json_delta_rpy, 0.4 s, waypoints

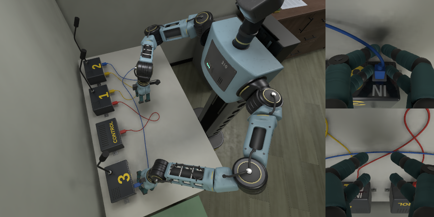R 460 -104 121, 15 0 -99, 0 100 0, 31, tips 19 -23 131, 19 23 131, -19 24 131, -19 -23 131. L 590 304 32, 38 -1 -92, 0 100 -1, 1, tips 18 10 129, 19 -7 129, -19 -16 130, -19 16 129. Base. Camera 548 380 903, -20 -43 -88, -93 36 3

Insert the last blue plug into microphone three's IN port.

{"right": {"position": {"x": -0.1, "y": 0.1, "z": 0.0}, "index": {"index_x": 0.0, "index_y": 0.4, "index_z": 0.1}, "middle": {"middle_x": 0.0, "middle_y": -0.3, "middle_z": 0.0}, "ring": {"ring_x": 0.0, "ring_y": 0.4, "ring_z": -0.1}}, "left": {"position": {"x": -0.1, "y": -0.3, "z": 28.6}, "grip": 0.53, "thumb": {"thumb_x": 0.0, "thumb_y": 27.8, "thumb_z": 2.5}, "index": {"index_x": 0.0, "index_y": -30.9, "index_z": 2.0}, "middle": {"middle_x": 0.0, "middle_y": -23.1, "middle_z": 1.2}, "ring": {"ring_x": 0.0, "ring_y": 22.3, "ring_z": 1.5}}}
